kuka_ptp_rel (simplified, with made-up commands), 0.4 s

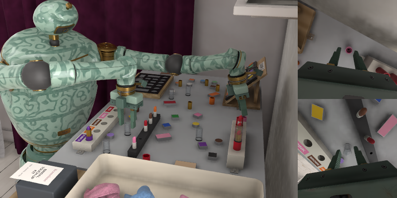R joints 125 -7 -97 81 -105 101 -56, 485 113 47, 1 0 -100, 93 37 0, 40. L joints 101 45 -52 50 94 -122 -94, 693 517 58, 17 20 -97, 74 -67 -1, 39. Torso joints 129. Base. Camera 1360 -484 590, -72 57 -39, 62 78 0

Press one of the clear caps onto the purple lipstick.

R: PTP_REL {A1 -0.55, A2 -0.04, A3 -0.29, A4 0.23, A5 -0.30, A6 -0.50, A7 0.47}
